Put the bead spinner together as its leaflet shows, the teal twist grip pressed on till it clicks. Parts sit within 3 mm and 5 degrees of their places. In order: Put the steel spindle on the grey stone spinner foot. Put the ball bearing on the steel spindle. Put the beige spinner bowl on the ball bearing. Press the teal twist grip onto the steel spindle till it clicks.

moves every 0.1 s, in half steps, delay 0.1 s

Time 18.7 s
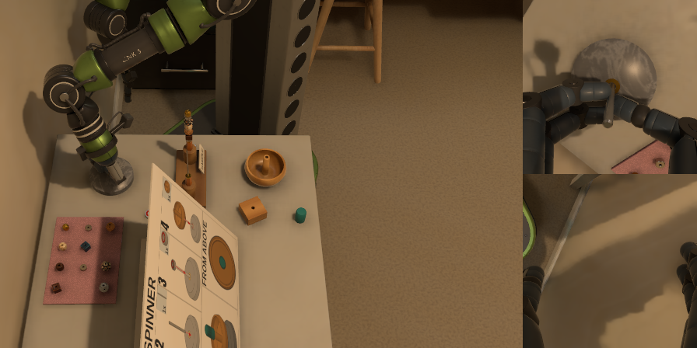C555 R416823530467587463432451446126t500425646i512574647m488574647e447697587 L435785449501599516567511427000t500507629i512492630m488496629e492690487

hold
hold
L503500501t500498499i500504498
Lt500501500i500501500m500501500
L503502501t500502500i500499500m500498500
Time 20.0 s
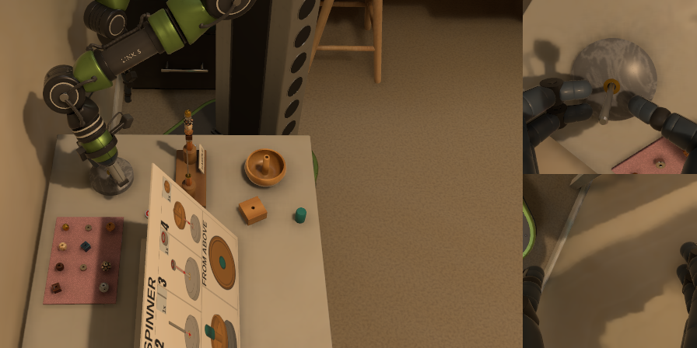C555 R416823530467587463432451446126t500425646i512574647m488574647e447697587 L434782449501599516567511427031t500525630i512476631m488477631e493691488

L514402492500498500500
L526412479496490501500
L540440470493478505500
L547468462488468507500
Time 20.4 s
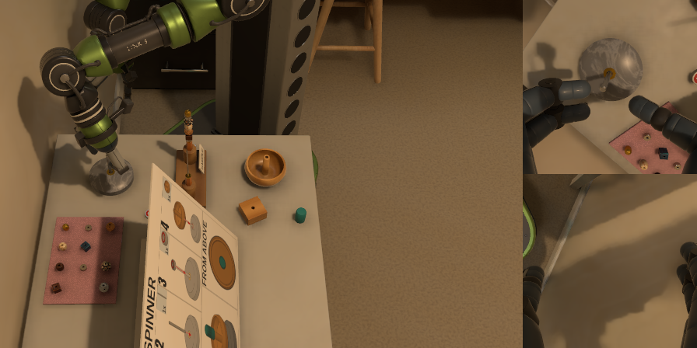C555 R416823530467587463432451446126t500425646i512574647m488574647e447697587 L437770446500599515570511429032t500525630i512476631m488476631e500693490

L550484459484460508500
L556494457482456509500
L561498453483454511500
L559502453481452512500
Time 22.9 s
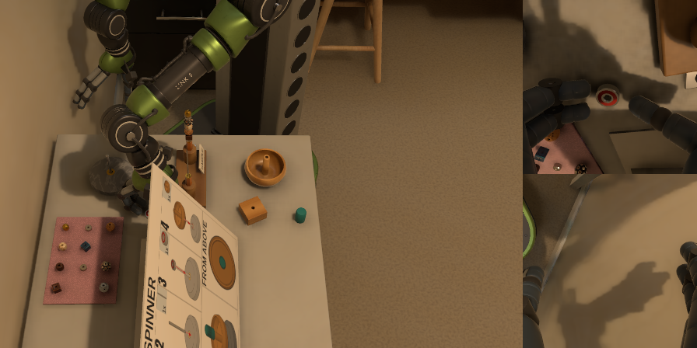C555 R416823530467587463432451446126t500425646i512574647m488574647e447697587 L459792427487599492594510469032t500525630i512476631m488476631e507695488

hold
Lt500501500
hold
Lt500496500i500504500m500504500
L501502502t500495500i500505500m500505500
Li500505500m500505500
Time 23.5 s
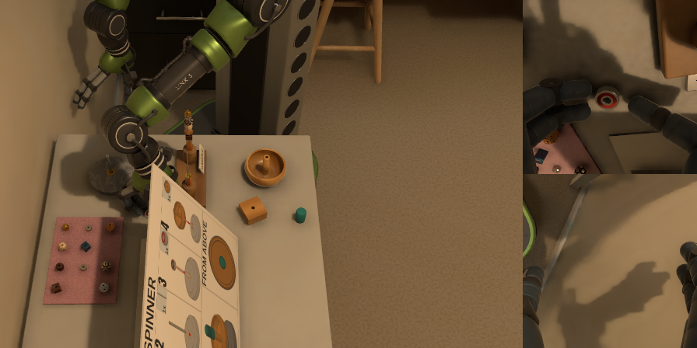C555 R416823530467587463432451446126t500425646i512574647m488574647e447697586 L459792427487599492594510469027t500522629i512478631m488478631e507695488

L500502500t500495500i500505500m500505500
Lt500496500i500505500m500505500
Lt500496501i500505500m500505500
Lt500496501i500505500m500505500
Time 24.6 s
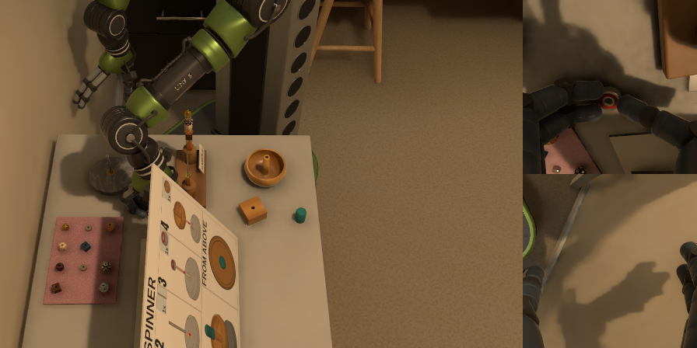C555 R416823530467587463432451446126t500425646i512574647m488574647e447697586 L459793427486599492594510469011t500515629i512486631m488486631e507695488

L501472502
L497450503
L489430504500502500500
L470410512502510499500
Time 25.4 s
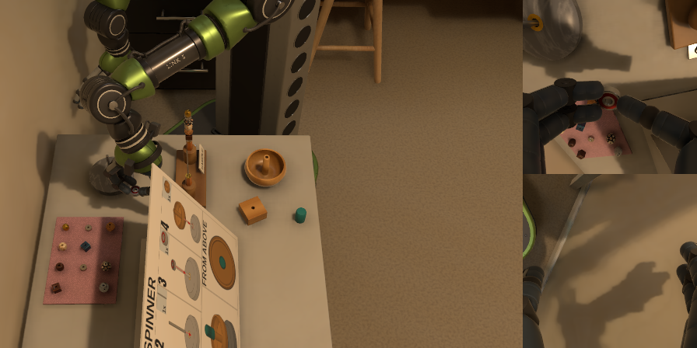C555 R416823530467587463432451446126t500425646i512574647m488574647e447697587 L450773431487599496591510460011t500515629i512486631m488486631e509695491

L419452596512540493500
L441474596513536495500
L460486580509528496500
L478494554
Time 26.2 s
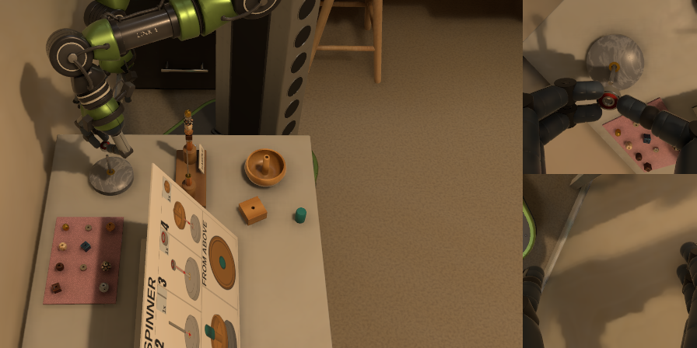C555 R416823530467587463432451446126t500425646i512574647m488574647e447697587 L436765449492599506578510439011t500515629i512486631m488486631e504695493

L501510502496500506500
L501522502491500510500
L501528504488500513500
L501530504490500513500
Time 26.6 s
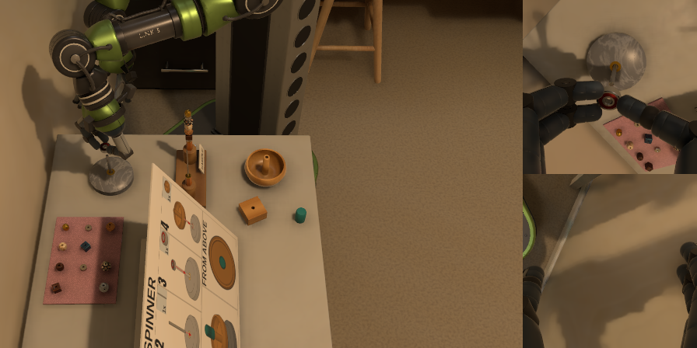C555 R416823530467587463432451446126t500425646i512574647m488574647e447697587 L436768449488599503578511438011t500515629i512486631m488486631e506695494

L503528503493500509500
L503526501495500504500
L503526501
L501526502
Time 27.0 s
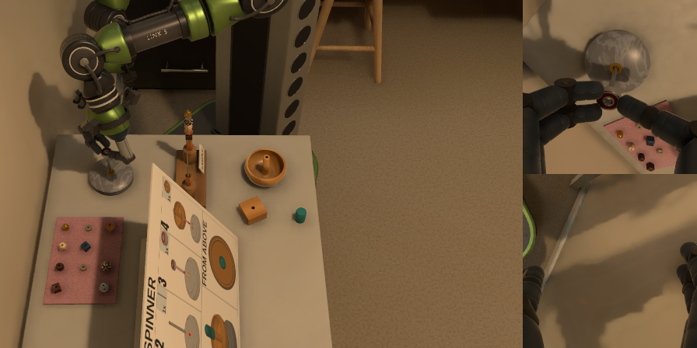C555 R416823530467587463432451446126t500425646i512574647m488574647e447697587 L436772450485599500577512438011t500515629i512486631m488486631e507696495

L500536500
L503548501
L503556501
L503558501
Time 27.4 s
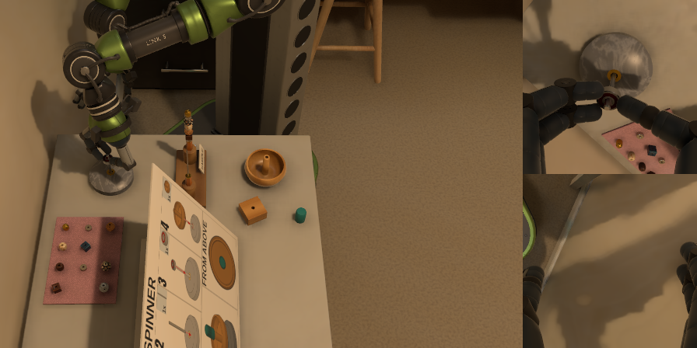C555 R416823530467587463432451446126t500425646i512574647m488574647e447697586 L436779450485599500577512438011t500515629i512486631m488486631e505695495

L503552501
L503540501
L500524500
hold
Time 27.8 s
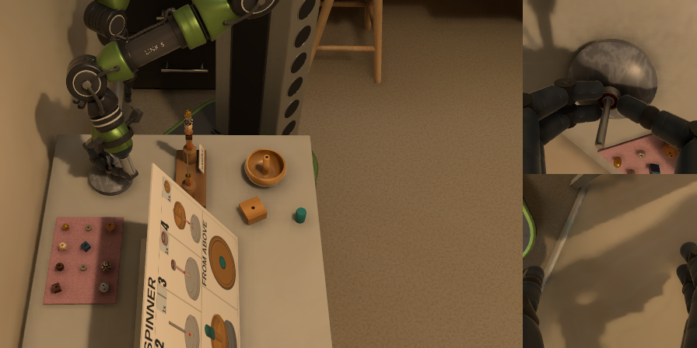C555 R416823530467587463432451446126t500425646i512574647m488574647e447697587 L436786450485599500577512438011t500515629i512486631m488486631e503695493

hold
L503500501
hold
hold
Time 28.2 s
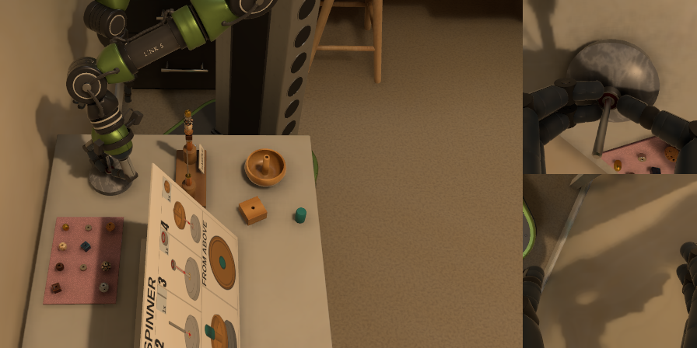C555 R416823530467587463432451446126t500425646i512574647m488574647e447697587 L436787450485599499577512438011t500515629i512486631m488486631e502694493

hold
L501500502t500499500i500502499m500501499
L501502502t500501500i500501500m500501500
Lt500502500i500498500m500498500
Lt500503500i500497500m500497500
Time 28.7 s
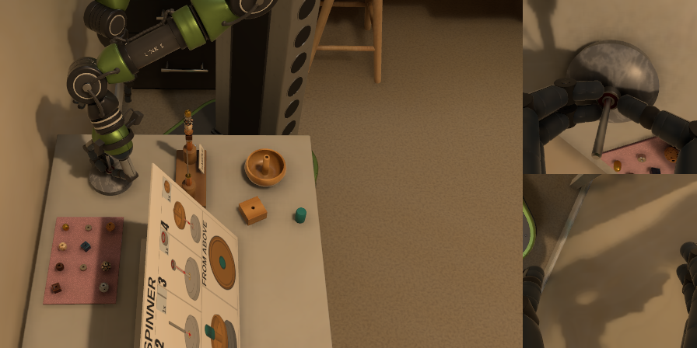C555 R416823530467587463432451446126t500425646i512574647m488574647e447697587 L436787450485599499578512438012t500516629i512486631m488486631e502694493

Lt500504500i500495500m500495500
L502496499t500508500i500491500m500492500
L503478501t500518500i500485500m500485500
L503454501t500530511i500479510m500479510
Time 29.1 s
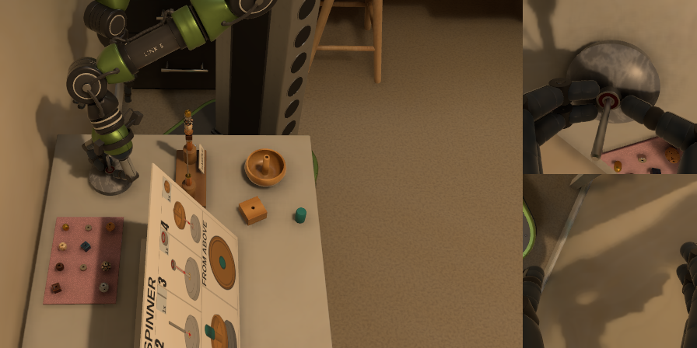C555 R416823530467587463432451446126t500425646i512574647m488574647e447697587 L436787450485599499577512438025t500522629i512479631m488479631e503694493

L503420501t500528516i500475516m500475516
L504394505t500523513i500473513m500473513
L514390525500498500500i500483505m500483505
L527404554498496501500t500508502i500489501m500489501
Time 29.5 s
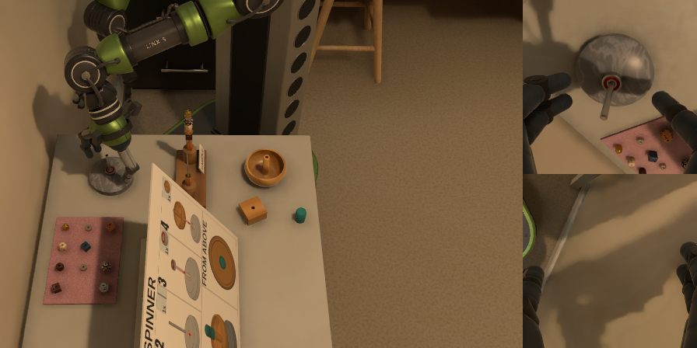C555 R416823530467587463432451446126t500425646i512574647m488574647e447697587 L436775450484599499578512438089t500555645i512448647m488448646e508696496

L544434586497492499500
L560462610496488500500
L575482621496484500500
L587492618497484499500m500499500
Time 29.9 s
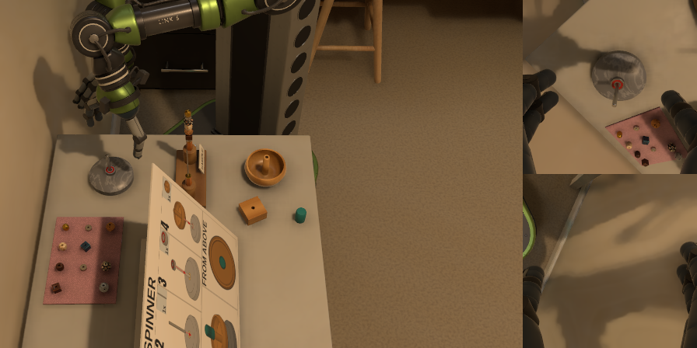C555 R416823530467587463432451446126t500425646i512574647m488574647e447697587 L442765462485599497580511441102t500560646i512441647m488441647e520697502

L602496602499486498500
L617496579
L630496537504496499500
L637494498506500498500
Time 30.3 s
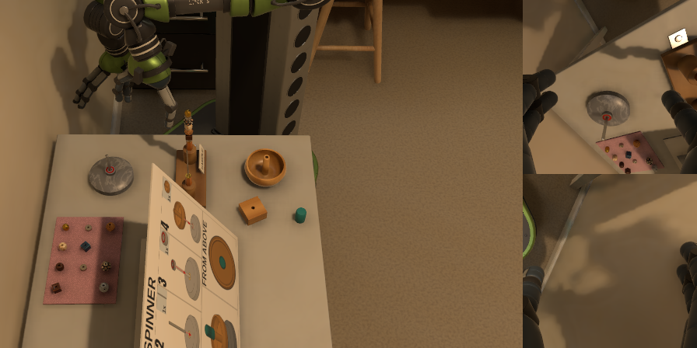C555 R416823530467587463432451446126t500425646i512574647m488574647e447697586 L458764477485599494584509447102t500561646i512441647m488441647e538697506

L639494465507502497500
L637496449507504497500
L635498443504506494500
L636504442503508490500
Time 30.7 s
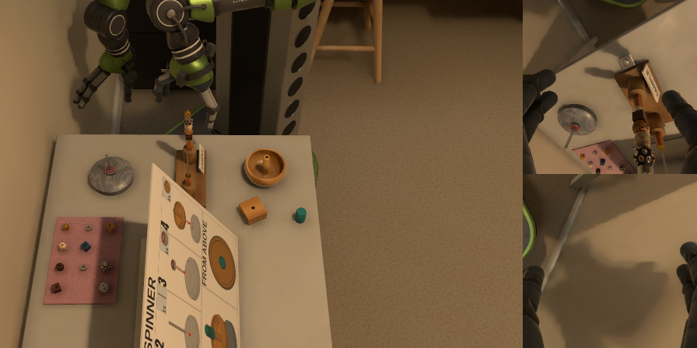C555 R416823530467587463432451446126t500425646i512574647m488574647e447697586 L476763474486599498584511447102t500561646i512441647m488441647e550694512

L635508445501510487500
L635514445499510486500
L632518446498510484500
L624520449498510484500
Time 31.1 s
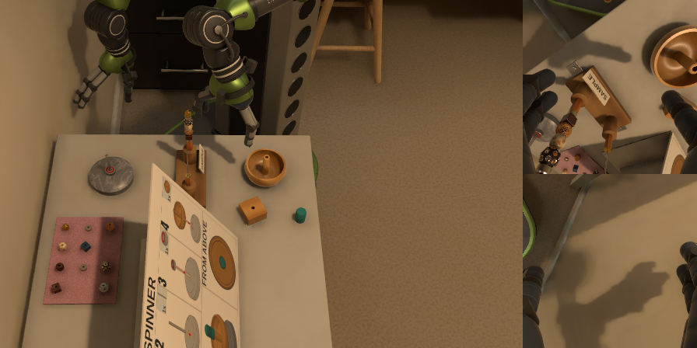C555 R416823530467587463432451446126t500425646i512574647m488574647e447697586 L500765464492600501581507442102t500561646i512441647m488441647e553689530

L604518457499510486500
L579514467497508488500
L550510480
hold
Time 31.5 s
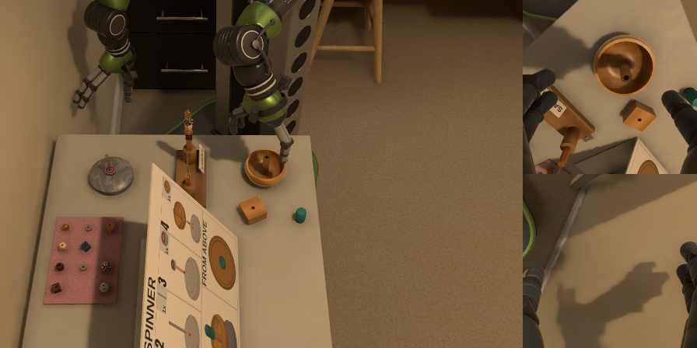C555 R416823530467587463432451446126t500425646i512574647m488574647e447697586 L515767457499600501579502439102t500561646i512441647m488441647e546688538

L511502496
hold
hold
hold
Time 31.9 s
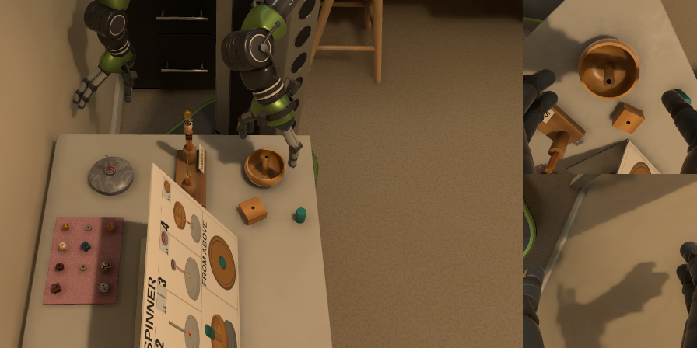C555 R416823530467587463432451446126t500425646i512574647m488574647e447697586 L517768457500600500578500438102t500561646i512441647m488441647e545688539

hold
hold
hold
L499500498
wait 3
L498518501
L498536501
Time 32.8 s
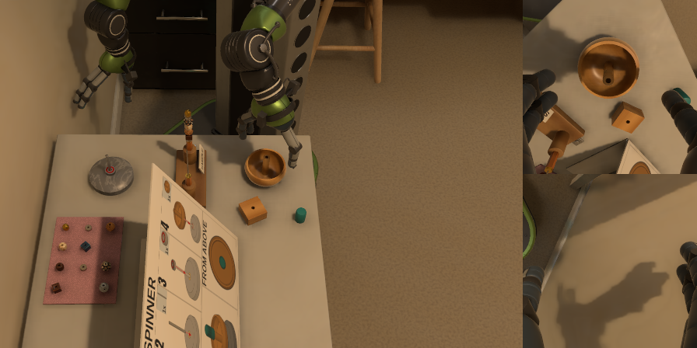C555 R416823530467587463432451446126t500425646i512574647m488574647e447697586 L517768456500600500578500438102t500561646i512441647m488441647e545688539

L496558501
L498570501
L498570501
L498564501
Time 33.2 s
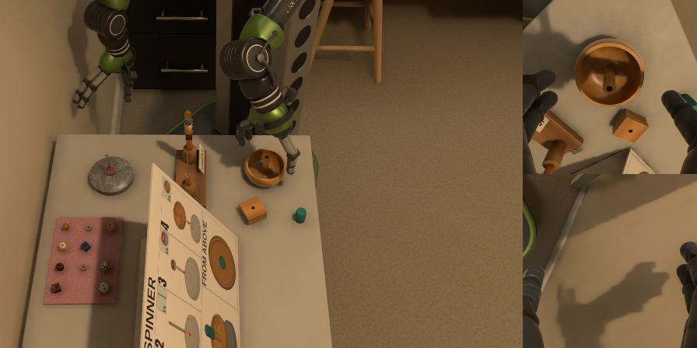C555 R416823530467587463432451446126t500425646i512574647m488574647e447697586 L517777456500600500578500438102t500561646i512441647m488441647e544690536

L500550500
L501538502
L501524502
hold
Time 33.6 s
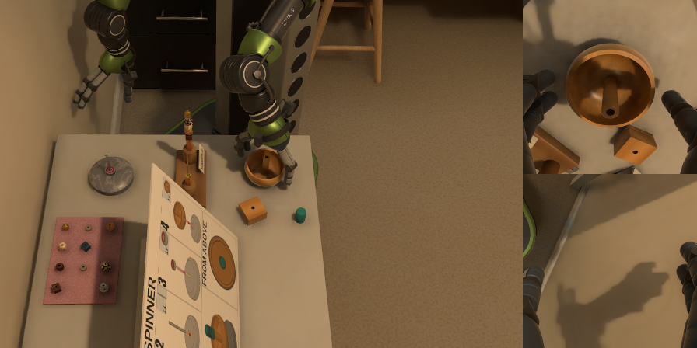C555 R416823530467587463432451446126t500425646i512574647m488574647e447697586 L517785456500600500578500438102t500561646i512441647m488441647e543691533

hold
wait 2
Lt500496500i500503500m500504500
Lt500495500i500504500m500505500
L503500501i500504500m500505500
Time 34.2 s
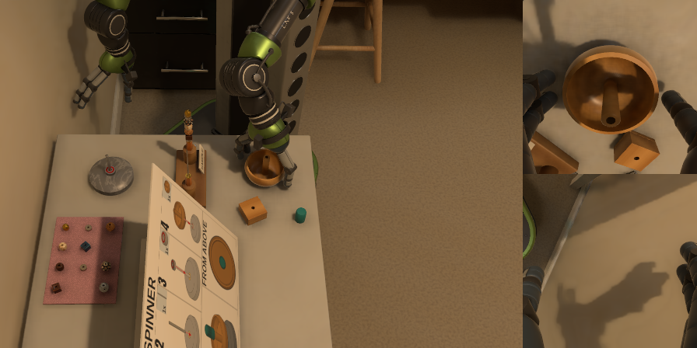C555 R416823530467587463432451446126t500425646i512574647m488574647e447697586 L517786456500600500578500438099t500559646i512442647m488443647e543691533

Lt500495500i500504500m500505500
Lt500495500i500504500m500505500
Lt500495500i500504500m500505500
Lt500495500i500505500m500505500
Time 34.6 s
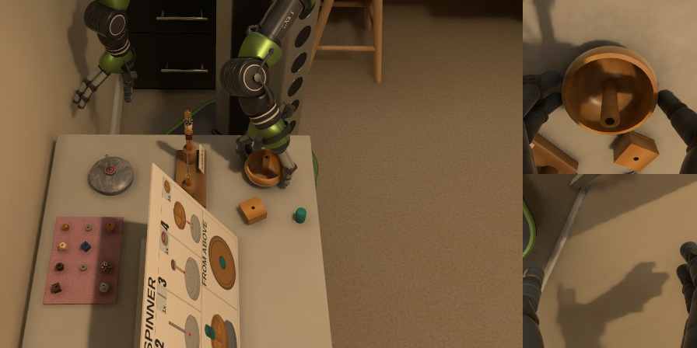C555 R416823530467587463432451446126t500425646i512574647m488574647e447697586 L517786456500600500578500438087t500552646i512448647m488449647e543691533

Lt500495500i500505500m500501500
Lt500501500i500505500
Lt500498500i500501500m500502500
Lt500493500i500504500m500506500
Lt500487500i500507500m500509500
L500496500t500487500i500508500m500510500
L500476500t500487500i500510500m500511500
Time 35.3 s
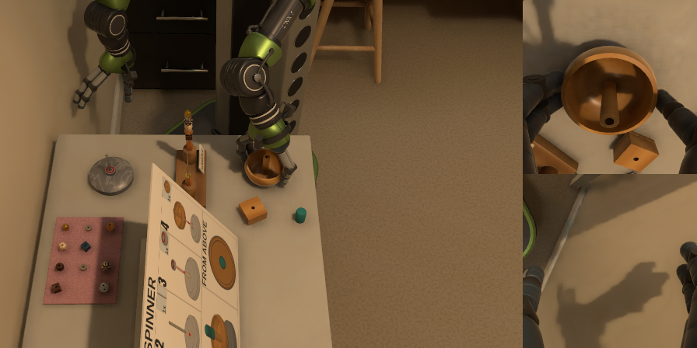C555 R416823530467587463432451446126t500425646i512574647m488574647e447697586 L517786456500600500578500438082t500549645i512451647m488450646e543691533

L498450501
L493414498
L483386496
L464372490502504499500
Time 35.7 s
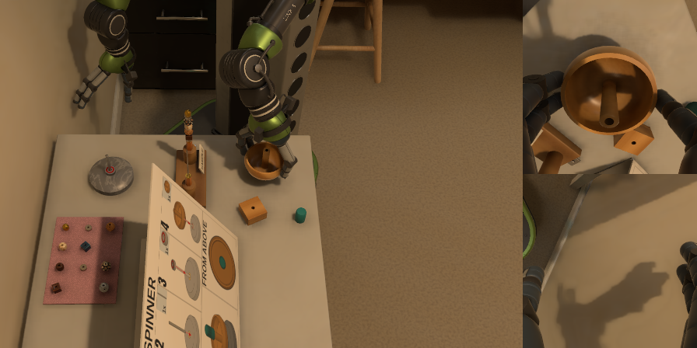C555 R416823530467587463432451446126t500425646i512574647m488574647e447697586 L516775456500600500578500438082t500549645i512451647m488450646e545689536

L442368484502508499500
L423372479504510499500
L408376474504512499500
L397384474502514499500
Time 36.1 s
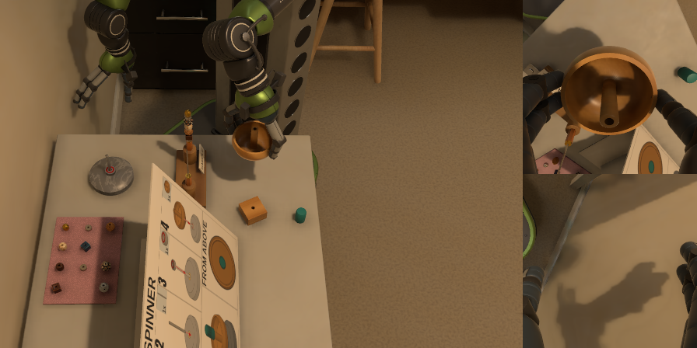C555 R417823530467587463432451446126t500425646i512574647m488574647e447697586 L506755453501600500576500435082t500549645i512451647m488450646e547691530

L390392476502514499500
L378406479500516500500
L368422481499518498500
L357450481499518498500
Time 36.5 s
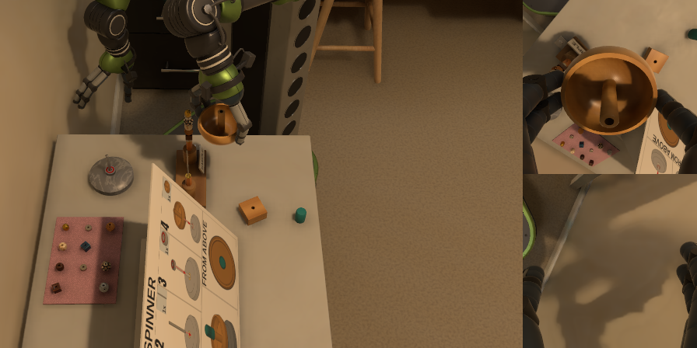C555 R416823530467587463432451446126t500425646i512574647m488574647e447697586 L488740449502600500570499428082t500549645i512451647m488450646e540695516

L353476476499520498500
L354506471499520498500
L358532465500518500500
L369560461499516503500
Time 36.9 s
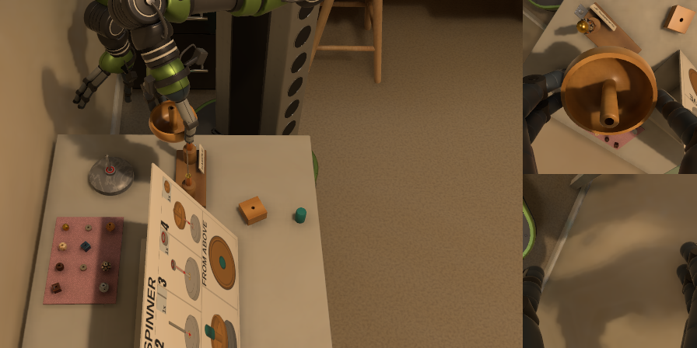C555 R416823530467587463432451446126t500425646i512574647m488574647e447697586 L465739445503600499562497422082t500549645i512451647m488450646e525698503

L379580459500516504500
L394594460500514506500
L407598461502512506500
L427588468502510506500
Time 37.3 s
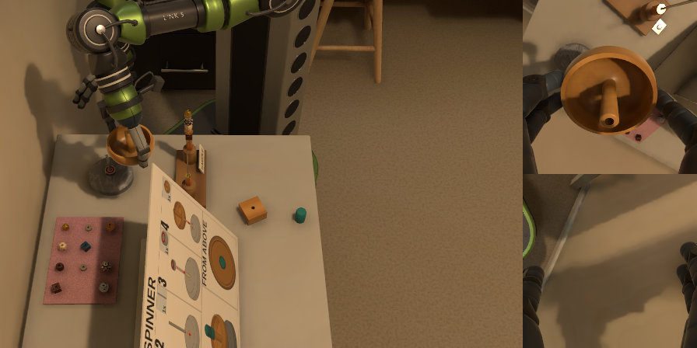C555 R416823530467587463432451446126t500425646i512574647m488574647e447697586 L447752438502600500556499417082t500549645i512451647m488450646e511696496

L447570475
L468544485500504504500
L486522492
hold
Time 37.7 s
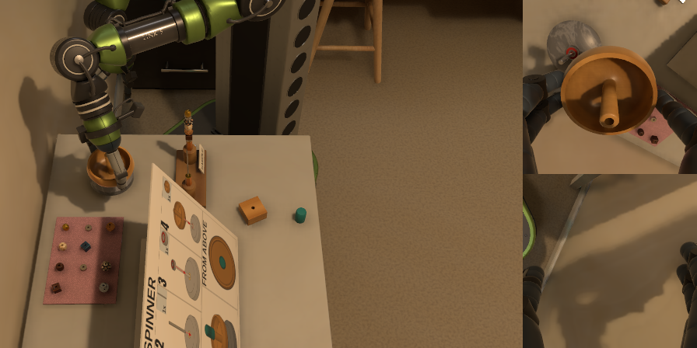C555 R416823530467587463432451446126t500425646i512574647m488574647e447697587 L440761435501600501553500415082t500549645i512451647m488450646e505695492

hold
hold
hold
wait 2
L503498501
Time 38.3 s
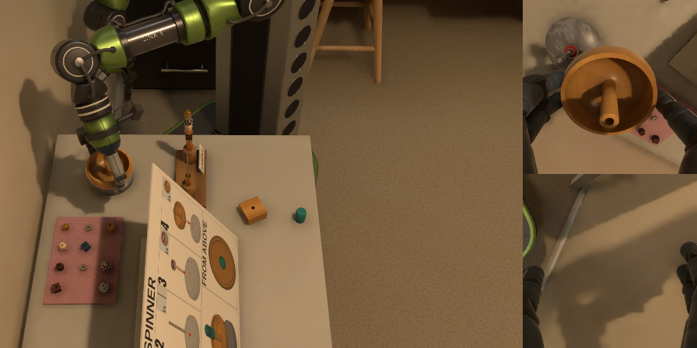C555 R416823530467587463432451446126t500425646i512574647m488574647e447697587 L440761435500600500553500415082t500549645i512451647m488450646e505695492

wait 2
L495500521
L489502543
L481504566
L479506577
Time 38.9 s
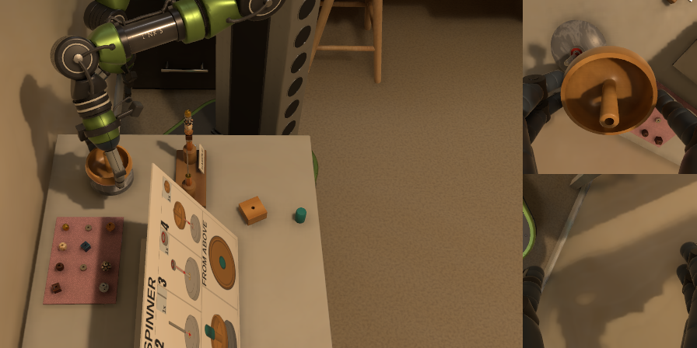C555 R416823530467587463432451446126t500425646i512574647m488574647e447697587 L439762439500600500553500415082t500549645i512451647m488450646e506695494

L480508570
L484510553
L492514533
L497518519
